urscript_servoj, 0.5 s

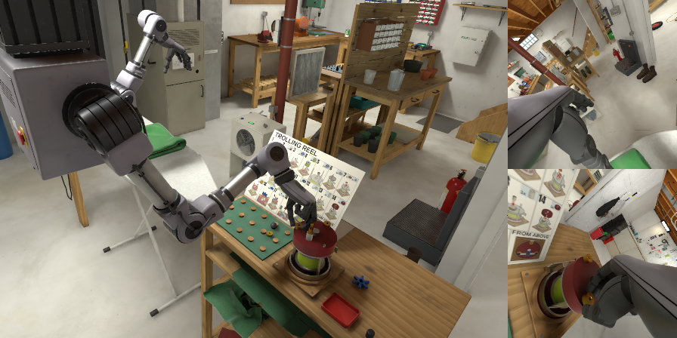R joints 20 5 94 -39 -102 40, 479 -420 161, -26 -20 -95, 50 -86 5, 19, tips 14 29 124, 22 64 125, 5 62 125, -12 41 57, -27 39 53. L joints 53 27 97 28 -112 3, 593 424 416, 0 0 -100, -100 0 0, 96, tips 15 12 123, 26 -105 124, 5 -106 125, -16 -106 122, -40 -102 103. Torso joints 804. Base. Camera -188 -869 805, 61 61 -51, 73 -68 7
servoj([0.3525, 0.0825, 1.6366, -0.6882, -1.7809, 0.6955]) # right
rq_move(204) # right
set_thumb([0.014, 0.029, 0.124]) # right
set_index([0.022, 0.064, 0.125]) # right
set_middle([0.005, 0.062, 0.125]) # right
set_ring([-0.012, 0.041, 0.057]) # right
set_little([-0.027, 0.039, 0.053]) # right
servoj([0.9232, 0.4733, 1.6889, 0.4916, -1.9528, 0.0573]) # left
rq_move(0) # left
set_thumb([0.015, 0.012, 0.123]) # left
set_index([0.026, -0.105, 0.124]) # left
set_middle([0.005, -0.106, 0.125]) # left
set_ring([-0.016, -0.106, 0.122]) # left
set_little([-0.040, -0.102, 0.103]) # left
set_torso([0.804])
set_base([0.000, 0.000, 0.0000])

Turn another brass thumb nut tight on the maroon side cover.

servoj([0.0717, 0.3284, 2.0312, -0.0764, -1.4531, 0.0965]) # right
rq_move(197) # right
set_thumb([0.015, 0.029, 0.124]) # right
set_index([0.022, 0.066, 0.125]) # right
set_middle([0.005, 0.065, 0.125]) # right
set_ring([-0.012, 0.040, 0.066]) # right
set_little([-0.027, 0.038, 0.060]) # right
servoj([0.9244, 0.4731, 1.6877, 0.4917, -1.9528, 0.0572]) # left
set_base([0.000, 0.000, -0.0002])
